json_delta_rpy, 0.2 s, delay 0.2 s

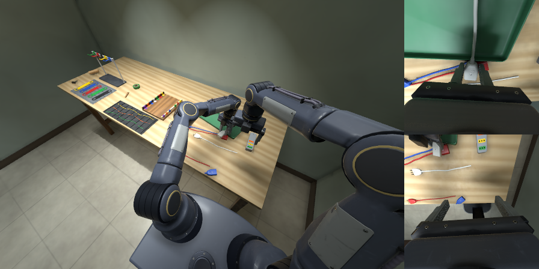R 443 47 261, 0 0 -100, 0 -100 0, 110. L 609 180 36, -21 4 -98, -28 -96 2, 34. Camera 40 36 739, 54 29 -79, 47 -88 0

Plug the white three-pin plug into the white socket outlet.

{"right": {"position": {"x": -0.5, "y": 0.0, "z": -0.7}, "rotation": {"roll": -0.1, "pitch": 0.1, "yaw": 0.0}, "grip": 0.64}, "left": {"position": {"x": 0.3, "y": 0.2, "z": 16.0}, "grip": 0.01}}
